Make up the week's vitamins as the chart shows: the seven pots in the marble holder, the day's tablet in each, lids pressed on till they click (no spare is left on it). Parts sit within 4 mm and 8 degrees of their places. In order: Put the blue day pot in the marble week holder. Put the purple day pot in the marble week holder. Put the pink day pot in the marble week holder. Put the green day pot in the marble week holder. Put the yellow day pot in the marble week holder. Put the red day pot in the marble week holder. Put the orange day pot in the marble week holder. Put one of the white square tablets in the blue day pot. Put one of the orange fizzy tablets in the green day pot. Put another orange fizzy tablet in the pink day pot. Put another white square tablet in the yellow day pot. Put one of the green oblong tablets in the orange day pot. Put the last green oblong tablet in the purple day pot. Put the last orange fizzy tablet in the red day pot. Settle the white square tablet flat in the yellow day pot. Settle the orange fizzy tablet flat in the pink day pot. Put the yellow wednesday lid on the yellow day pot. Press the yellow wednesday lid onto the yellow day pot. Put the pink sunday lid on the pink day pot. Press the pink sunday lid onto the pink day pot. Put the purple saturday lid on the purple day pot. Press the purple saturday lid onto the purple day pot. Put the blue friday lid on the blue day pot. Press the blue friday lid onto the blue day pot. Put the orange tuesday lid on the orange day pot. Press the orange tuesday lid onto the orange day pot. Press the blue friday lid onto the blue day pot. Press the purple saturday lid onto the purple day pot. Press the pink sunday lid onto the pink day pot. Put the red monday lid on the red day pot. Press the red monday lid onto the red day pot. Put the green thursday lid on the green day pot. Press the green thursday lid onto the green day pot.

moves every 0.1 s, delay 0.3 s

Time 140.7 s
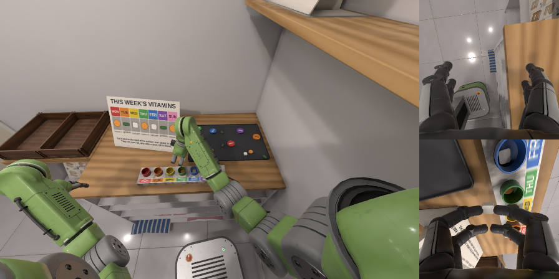C549 R458658347473596505483500401015t518483631i518515630m482509629r482490629e518628287 L360650291472596503510500599126t518574647i518426647m482426647r482574647e432623246

R490515490500494501500
R497510496t500503498i500495497m500499499r500501499
R500505498t500502499i500496498m500501500r500499500
R502502499
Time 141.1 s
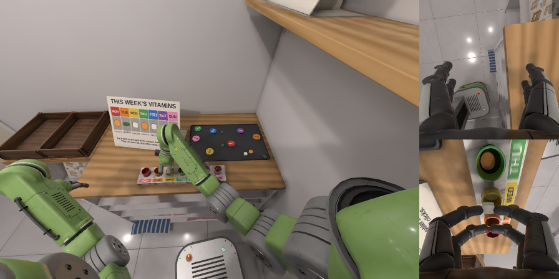C549 R445661336473596500502500400015t518484631i518515630m482509629r482490629e513628285 L360650291472596503510500599126t518574647i518426647m482426647r482574647e432623246

hold
hold
hold
hold
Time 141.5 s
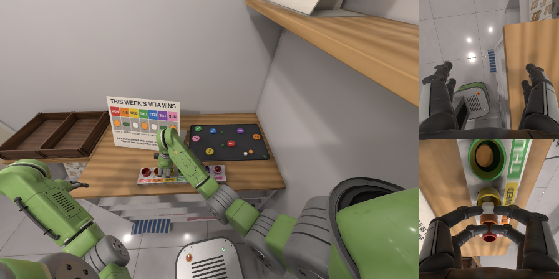C549 R444664335472596499504500400015t518483631i518514630m482509629r482490629e513629284 L360650291472596503510500599126t518574647i518426647m482426647r482574647e432623246

Rt500501499i500498499
Rt500500499i500499500
Rt500499500i500501500m500501500r500499500
Rt500498500i500502500m500502500r500498500
Rt500498500i500503500m500503500r500497500
Rt500497500i500503500m500504500r500496500
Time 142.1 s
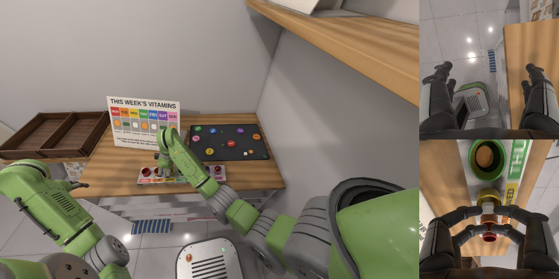C549 R444664335472596499504500400016t518482630i518515630m482510629r482489629e513629284 L360650291472596503510500599126t518574647i518426647m482426647r482574647e432623246

Rt500496500i500506500m500509501r500492501
Rt500497500i500504500m500509501r500492501
Rt500499500i500503500m500507501
Rm500504501
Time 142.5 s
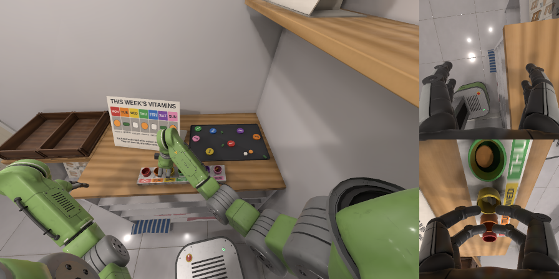C549 R444664335472596499504500400022t518480631i518518631m482513629r482486629e513629284 L360650291472596503510500599126t518574647i518426647m482426647r482574647e432623246

Rr500498501
hold
hold
hold
R500496499500500499500
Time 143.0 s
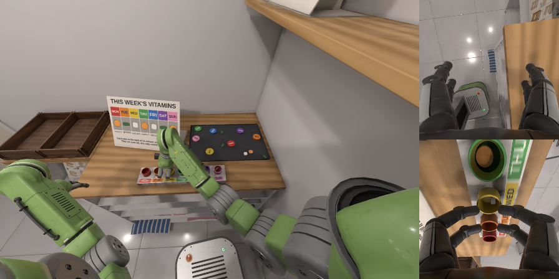C549 R444664335472596499504500400028t518478631i518522631m482522630r482478631e513629284 L360650291472596503510500599126t518574647i518426647m482426647r482574647e432623246

R498491499500500497500
R496487499500500495500
R496485499500500494500
R497488499500500495500
R499492500
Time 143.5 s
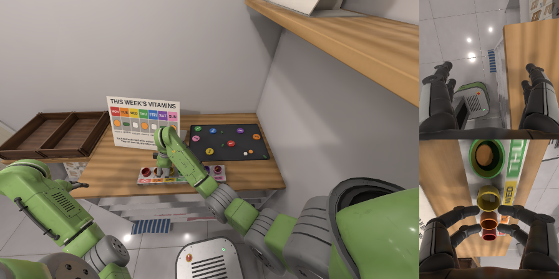C549 R443662335475597499504500400028t518478631i518522631m482522630r482478631e511628284 L360650291472596503510500599126t518574647i518426647m482426647r482574647e432623246

hold
hold
hold
hold
